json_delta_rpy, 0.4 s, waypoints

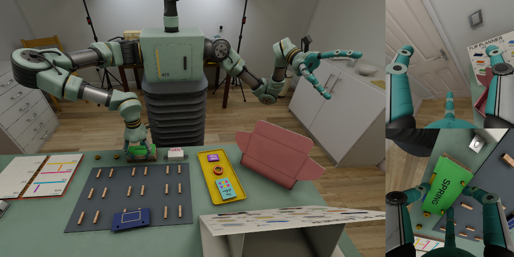R 360 -174 48, 3 0 -100, 100 -5 3, 64, tips 0 -50 146, 30 18 148, -30 19 148. L 438 488 394, 98 17 -7, 17 -98 7, 142, tips 0 82 147, 71 -41 147, -71 -41 147. Base. Camera 914 -15 627, -76 10 -64, 12 99 1

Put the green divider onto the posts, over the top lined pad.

{"right": {"position": {"x": 0.1, "y": 0.0, "z": -0.1}, "rotation": {"roll": 0.6, "pitch": 0.3, "yaw": 0.3}, "grip": 0.54, "thumb": {"thumb_x": 0.0, "thumb_y": -10.5, "thumb_z": 0.1}, "index": {"index_x": 4.0, "index_y": 2.1, "index_z": 0.0}, "middle": {"middle_x": -4.0, "middle_y": 2.1, "middle_z": 0.0}}, "left": {"position": {"x": -0.2, "y": -0.3, "z": 0.0}, "rotation": {"roll": 0.0, "pitch": -0.1, "yaw": 0.0}}, "base": {"forward": -0.1, "left": -0.3, "turn_left": 0.0}}
